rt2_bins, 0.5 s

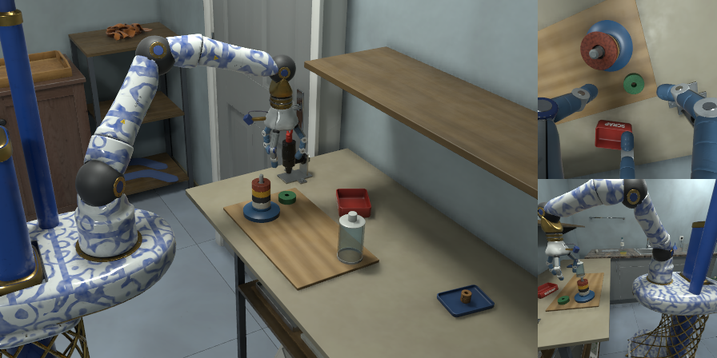R 568 84 164, -1 -1 -100, 72 70 -1, 79, tips 0 -48 146, 41 24 146, -41 24 146. Base. Camera -144 -1365 982, 37 79 -48, 91 -42 0

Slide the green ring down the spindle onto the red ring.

0 147 134 58 128 127 151 112 128 128 128 128 128 128 128 128 128 128 128 128
